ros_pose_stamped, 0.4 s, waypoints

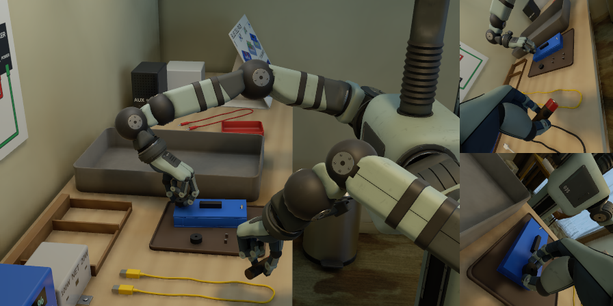R 526 -66 54, 0 0 -100, -97 26 0, 18, tips 13 25 104, 20 55 105, 5 55 105, -9 36 47. L 381 268 111, 0 0 -100, -64 77 0, 5, tips 14 -27 104, 13 -52 105, 5 -38 53, -8 -37 47. Base. Camera 470 987 630, -5 -91 -40, -100 5 1
right_pose: {position: {x: 0.5263, y: -0.0662, z: 0.0540}, orientation: {x: 0.608, y: -0.794, z: -0.001, w: 0.001}}
right_gripper: {position: 0.0178}
right_thumb: {thumb_x: 0.0130, thumb_y: 0.0247, thumb_z: 0.1037}
right_index: {index_x: 0.0195, index_y: 0.0548, index_z: 0.1050}
right_middle: {middle_x: 0.0048, middle_y: 0.0552, middle_z: 0.1050}
right_ring: {ring_x: -0.0087, ring_y: 0.0359, ring_z: 0.0471}
left_pose: {position: {x: 0.3806, y: 0.2676, z: 0.1108}, orientation: {x: 0.339, y: -0.941, z: 0.000, w: 0.001}}
left_gripper: {position: 0.0050}
left_thumb: {thumb_x: 0.0136, thumb_y: -0.0273, thumb_z: 0.1041}
left_index: {index_x: 0.0129, index_y: -0.0518, index_z: 0.1047}
left_middle: {middle_x: 0.0054, middle_y: -0.0379, middle_z: 0.0526}
left_ring: {ring_x: -0.0084, ring_y: -0.0366, ring_z: 0.0466}
base: {forward: 0.0000, left: 0.0000, turn_left: 0.000}

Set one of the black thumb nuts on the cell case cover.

right_pose: {position: {x: 0.5283, y: -0.0663, z: 0.0520}, orientation: {x: 0.611, y: -0.791, z: -0.003, w: 0.007}}
right_gripper: {position: 0.0034}
right_thumb: {thumb_x: 0.0136, thumb_y: 0.0369, thumb_z: 0.1000}
right_index: {index_x: 0.0191, index_y: 0.0501, index_z: 0.1038}
right_middle: {middle_x: 0.0048, middle_y: 0.0484, middle_z: 0.1024}
right_ring: {ring_x: -0.0087, ring_y: 0.0359, ring_z: 0.0470}
left_pose: {position: {x: 0.3796, y: 0.2671, z: 0.1105}, orientation: {x: 0.341, y: -0.940, z: 0.001, w: -0.002}}
left_gripper: {position: 0.0000}
left_thumb: {thumb_x: 0.0150, thumb_y: -0.0431, thumb_z: 0.0981}
left_index: {index_x: 0.0152, index_y: -0.0379, index_z: 0.0994}
left_middle: {middle_x: 0.0054, middle_y: -0.0379, middle_z: 0.0525}
left_ring: {ring_x: -0.0083, ring_y: -0.0357, ring_z: 0.0466}
base: {forward: 0.0002, left: -0.0008, turn_left: 0.000}
